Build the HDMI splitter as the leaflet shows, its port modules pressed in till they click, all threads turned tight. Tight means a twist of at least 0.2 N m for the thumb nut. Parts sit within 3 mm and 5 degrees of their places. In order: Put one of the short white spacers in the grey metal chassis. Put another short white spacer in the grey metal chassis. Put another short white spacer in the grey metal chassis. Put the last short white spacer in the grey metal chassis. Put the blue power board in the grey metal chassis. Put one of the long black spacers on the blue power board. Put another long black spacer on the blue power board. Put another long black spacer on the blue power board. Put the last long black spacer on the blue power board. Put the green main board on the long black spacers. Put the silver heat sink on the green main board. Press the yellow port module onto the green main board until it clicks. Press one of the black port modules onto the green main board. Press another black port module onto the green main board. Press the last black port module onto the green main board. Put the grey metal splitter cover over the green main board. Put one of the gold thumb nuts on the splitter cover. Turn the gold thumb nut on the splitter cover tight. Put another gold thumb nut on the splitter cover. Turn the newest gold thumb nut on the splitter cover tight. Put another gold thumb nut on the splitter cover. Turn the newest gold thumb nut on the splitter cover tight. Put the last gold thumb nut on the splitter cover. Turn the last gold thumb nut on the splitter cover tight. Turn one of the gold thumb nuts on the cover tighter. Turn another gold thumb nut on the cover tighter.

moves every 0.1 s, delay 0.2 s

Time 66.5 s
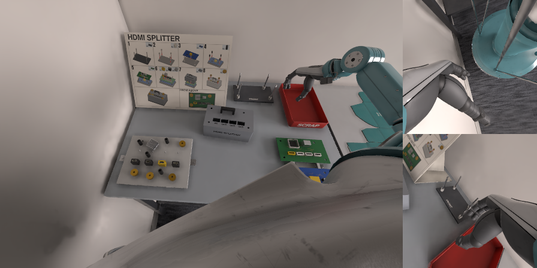C557 R595610370490599496467500595054t515513625i521583626m504580625e619569279 L451705190531570436528429435096t515512623i521394624m504394625e454595165 E474557

R524500447499515497500t500502500i500495500m500498500
R523502447499514498500
R523504448499514498500t500500499
R523507448499514498500t500502500i500498500m500499500
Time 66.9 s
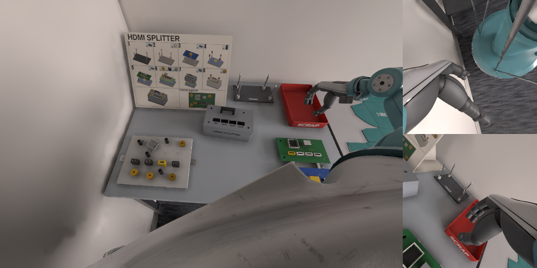C557 R605608348493600499488501599038t515520625i521574626m504573625e619575255 L451705190531570436528429435096t515512623i521394624m504394625e454595165 E474557

R523508449499514498500t500501500i501500500
R523510449499514498500
R522512450500514498500
R520514455500513498500m500501500
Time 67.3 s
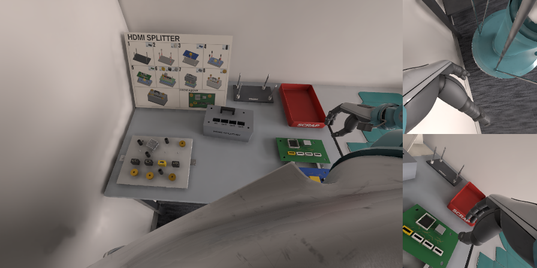C557 R614610329496600499506501600035t515521624i521571626m504572625e611577232 L451705190531570436528429435096t515512623i521394624m504394625e454595165 E474557

R517514461499512498500
R513512472499509498500
R509509481500505499500
R505505490500502500500
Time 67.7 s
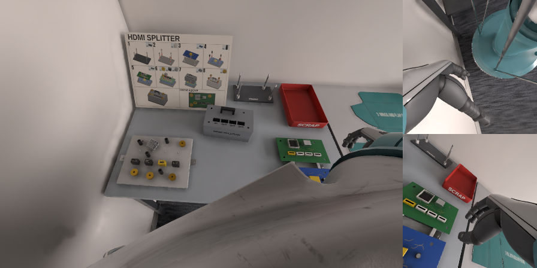C557 R623615309498600500526500597035t515522624i522572626m504572625e599577215 L452705190531570436528429435096t515512623i521394624m504394625e454595165 E474557

hold
hold
hold
B498501502
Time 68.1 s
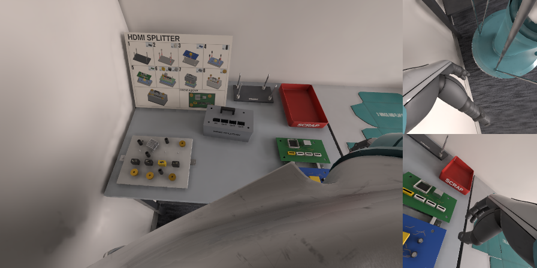C557 R626618302500600500533500595035t515522624i522572626m504572625e595577212 L451705190531570436528429435096t515512623i521394624m504394625e454595165 E474557

B490507512
B478516526
B466524540
B458530549
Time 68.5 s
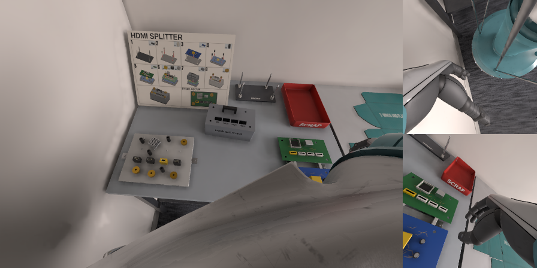C557 R626618301499600499533501595035t515522624i522572626m504572625e595577211 L451705189531570436528429436096t515512623i521394624m504394625e454595166 E474557

B454533554
B455532554
B459528548
B468522538
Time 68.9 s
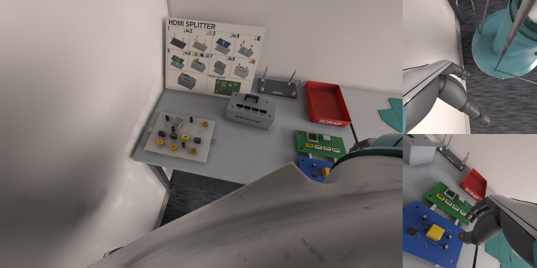C557 R626618302500600500533500595035t515522624i522572626m504572625e596577213 L452705190531570436528429435096t515512623i521394624m504394625e454595169 E474557

B480514524
hold
hold
hold
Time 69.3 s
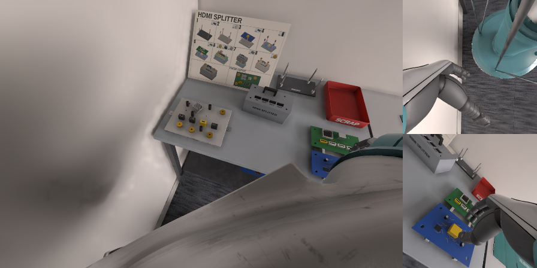C557 R626618302500600500533500595035t515522624i522572626m504572625e595577213 L452705191531571436528429435096t515512623i521394624m504394625e454595167 E474557

hold
hold
hold
hold
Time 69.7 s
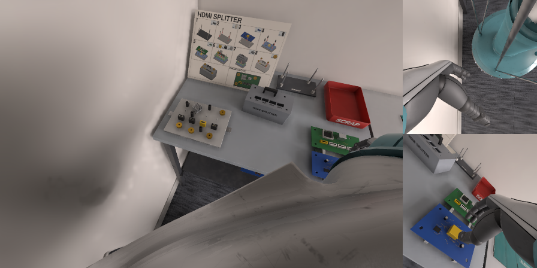C557 R626618302500600500533500595035t515522624i522572626m504572625e595577212 L451705190531570436528429435096t515512623i521394624m504394625e454595165 E474557

R500507500
R500514500
R500520500
R501523500
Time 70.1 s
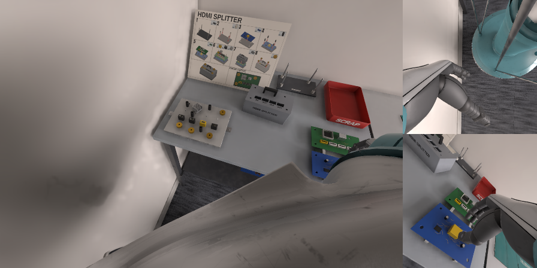C557 R626620302500600500532500595035t515522624i522572626m504572625e595577212 L451705190531570436528429435096t515512623i521394624m504394625e454595165 E474557

R500524500
R500522501
R500517500
R500511500
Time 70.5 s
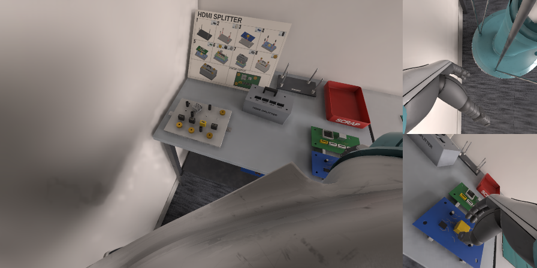C557 R626629302499600500533500595035t515522624i522572626m504572625e592580213 L451705190531570436528429435096t515512623i521394624m504394625e454595165 E474557

R500505500
hold
hold
hold
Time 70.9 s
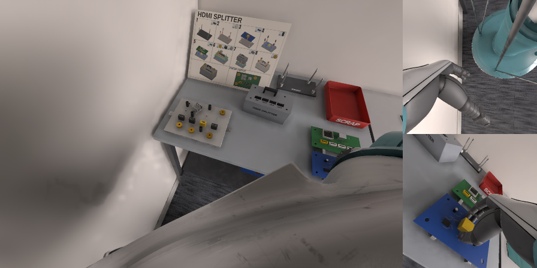C557 R626633302500600500532500595035t515522624i522572626m504572625e591582214 L451705190531570436528429435096t515512623i521394624m504394625e454595165 E474557

Rt500505500i500494500m500495500
hold
Rt500505500i500494500m500495500
Rt500504500i500494500m500495500
Rt500504500i500494500m500495500
Rt500499500i500498500m500495500
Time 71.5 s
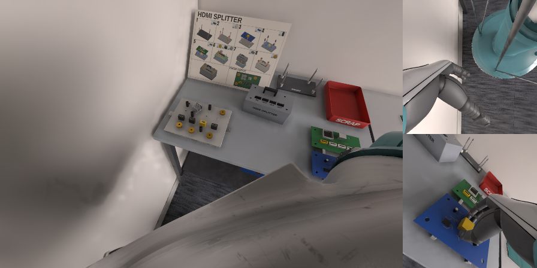C557 R626633302500600500533500595026t515526624i522566626m504568625e591582213 L451705190531570436528429435096t515512623i521394624m504394625e454595165 E474557

Rt500504499i499496499m500499500
Rt501513497i499491497m500498499
Rt502522494i499487496m500496498
Rt502523493i499486495m500494497
R500495501t502523493i499485495m500493497
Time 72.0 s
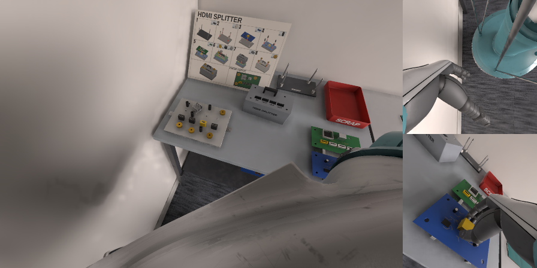C557 R626633302500600500533500595022t515527624i521563626m504564625e591582213 L451705190531570436528429435096t515512623i521394624m504394625e454595165 E474557

R500486502t502522493i499484495
R499476510
R497471525
R496472540
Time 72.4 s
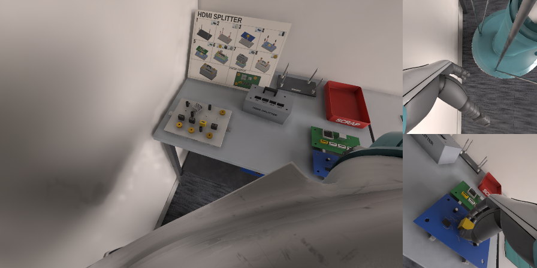C557 R626630303500600500533500595020t515528624i521563626m504564625e592581213 L451705190531570436528429435096t515512623i521394624m504394625e454595165 E474557

R495477548
R494482552
R494485553
R494486554
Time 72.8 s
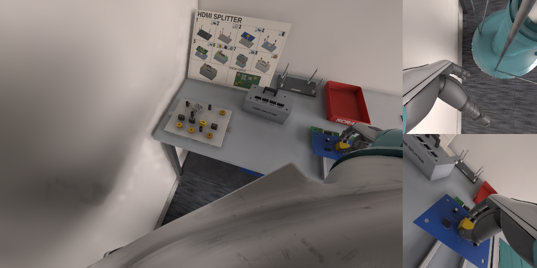C557 R624619319499600500532500595020t515528624i521563626m504564625e601583225 L451705190531570436528429435096t515512623i521394624m504394625e454595165 E474557

R494488554
R494489554
R494489554
R494490554
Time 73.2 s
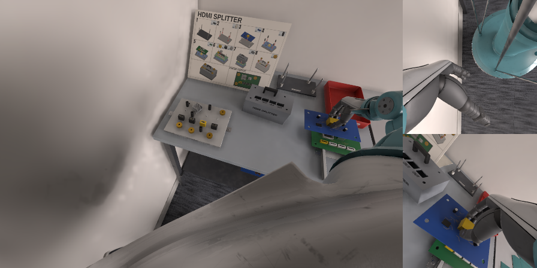C557 R622614342499600499533501595020t515528624i521563626m504564625e610584247 L451705190531570436528429435096t515512623i521394624m504394625e454595165 E474557

R493490555
R493490555
R494490554
R494490550
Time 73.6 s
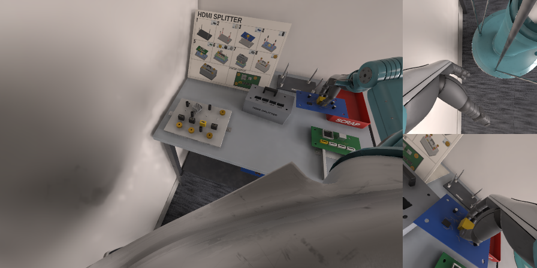C557 R619610365499600499533501595020t515528624i521563626m504564625e614580270 L451705190531570436528429435096t515512623i521394624m504394625e454595165 E474557

R495491545
R496492535
R497494524
R497497514
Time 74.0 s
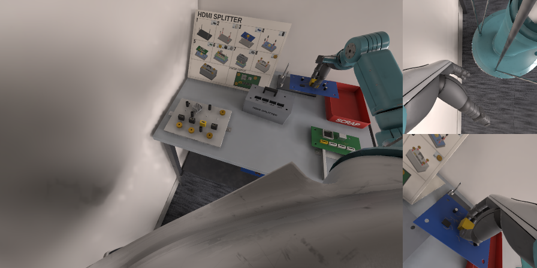C557 R617606383500600499533501594020t515528624i521563626m504564625e613572290 L451705190531570436528429435096t515512623i521394624m504394625e454595165 E474557

hold
hold
R500500500
hold
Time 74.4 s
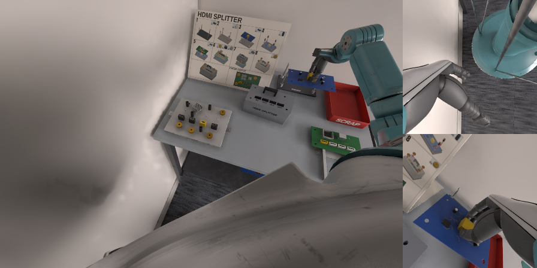C557 R617605391500600499533501595020t515528624i521563626m504564625e611569296 L451705190531570436528429435096t515512623i521394624m504394625e454595165 E474557

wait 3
R499499500
hold
R499500500
hold
hold
B501499500
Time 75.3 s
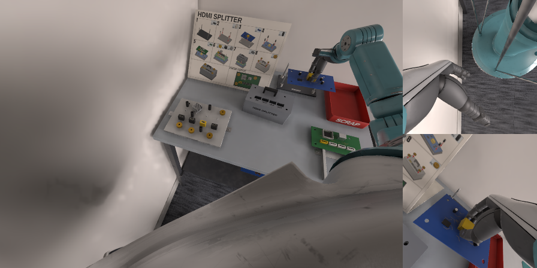C557 R616605391500600500532500595020t515528624i521563626m504564625e611570296 L451705190531570436528429435096t515512623i521394624m504394625e454595165 E474557

B507493500
B517482501
B528472501
B534466501
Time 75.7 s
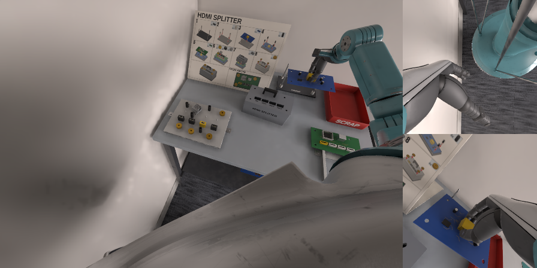C557 R616604391500600500532500595020t515528624i521563626m504564625e611570296 L452705191531571436528429435096t515512623i521394624m504394625e454595165 E474557

B535465501
B530469501
B520479501
B508492501
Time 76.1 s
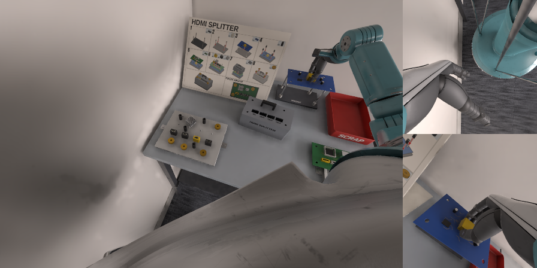C557 R616605390499600500532500595020t515528624i521563626m504564625e610570293 L451705190531570436528429435096t515512623i521394624m504394625e453595162 E474557

hold
hold
hold
hold
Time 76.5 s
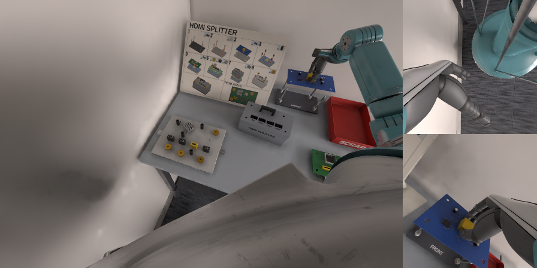C557 R616605391500600500532500595020t515528624i521563626m504564625e611570297 L452705190531570436528429435096t515512623i521394624m504394625e455595166 E474557

hold
hold
R500504499
R501510500
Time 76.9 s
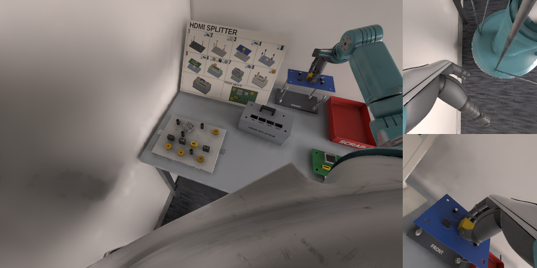C557 R616605391500600500532500595020t515528624i521563626m504564625e611570296 L451705190531570436528429435096t515512623i521394624m504394625e454595165 E474557

R501512500
R500509499
R500505499
R500502500
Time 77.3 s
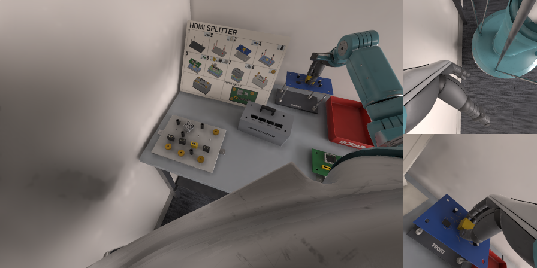C557 R616609390499600500532500595020t515528624i521563626m504564625e610571296 L451705190531570436528429435096t515512623i521394624m504394625e454595165 E474557

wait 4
R500499500
hold
hold
R500500499500501500500
R500503499501501501500
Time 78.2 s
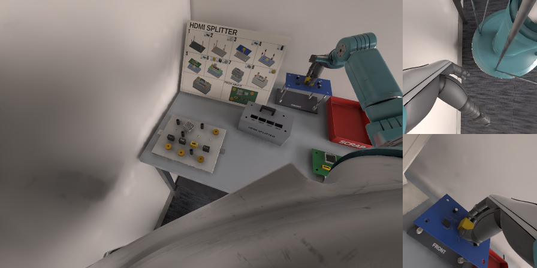C557 R616610390500600500532500595020t515528624i521563626m504564625e610571295 L451705190531570436528429435096t515512623i521394624m504394625e454595165 E474557

R501505500501501501500
R501506500501501501500
R500506500501501501500
R500506500
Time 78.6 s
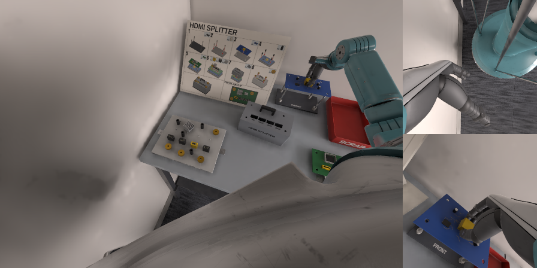C557 R617611390499600501534500594020t515528624i521563626m504564625e610572295 L451705190531570436528429435096t515512623i521394624m504394625e454595165 E474557

R500505500
R500505500
R500504500
hold
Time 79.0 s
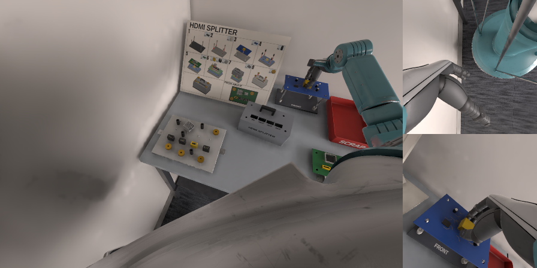C557 R617614390498600502534499594020t515528624i521563626m504564625e609573294 L451705190531570436528429435096t515512623i521394624m504394625e454595165 E474557

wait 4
R500501500
R500503500t501522493m501494498
R500504500
hold
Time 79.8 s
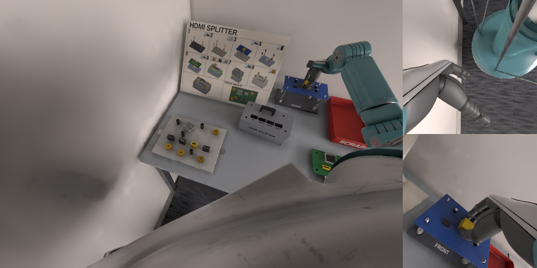C557 R617615390498600502534499594020t515528624i521563626m504564625e609574294 L451705190531570436528429435096t515512623i521394624m504394625e454595165 E474557

hold
hold
R499507500
R499515500
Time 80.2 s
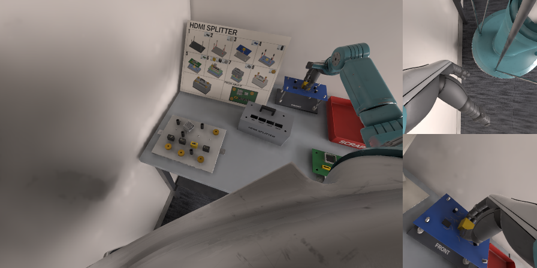C557 R617616390498600502534499594020t514528624i521563626m504564625e608574294 L451705190531570436528429435096t515512623i521394624m504394625e454595165 E474557

R500522500
R500524500
R500521500
R500516500
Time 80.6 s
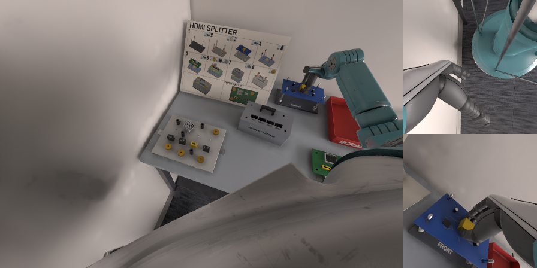C557 R617621390498600501535499594020t514528624i521563626m504564625e607576294 L451705190531570436528429435096t515512623i521394624m504394625e454595165 E474557

R500512500
R500510500
hold
R500501500
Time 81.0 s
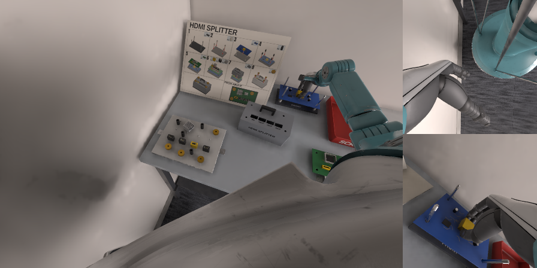C557 R617629391498600502535499594020t514528624i521563626m504564625e605578294 L451705190531570436528429435096t515512623i521394624m504394625e454595165 E474557

hold
hold
Rt501511498i500492498m500497499
Rt500501500i500499500m500499500
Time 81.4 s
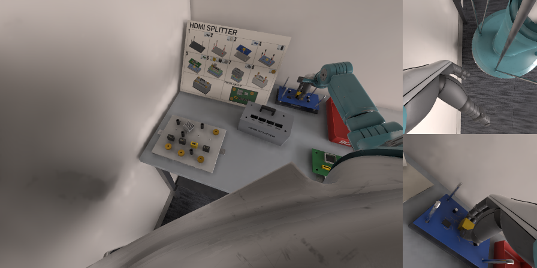C557 R617630391498600502535499594020t514528624i521563626m504564625e604579295 L451705190531570436528429435096t515512623i521394624m504394625e454595165 E474557

Rt500499500i500501500m500501500
Rt500499500i500502500m500502500
Rt500499500i500502500m500503500
Rt500498500i500503500m500503500
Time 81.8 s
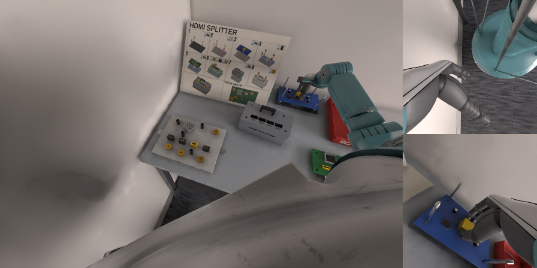C557 R617630391498600502534499594024t514526625i521565626m504565626e604579295 L451705190531570436528429435096t515512623i521394624m504394625e454595165 E474557

Rt500493499i500508499m500506499
Rt501495500i500507499m500505500
Rt501498500
Ri500501500
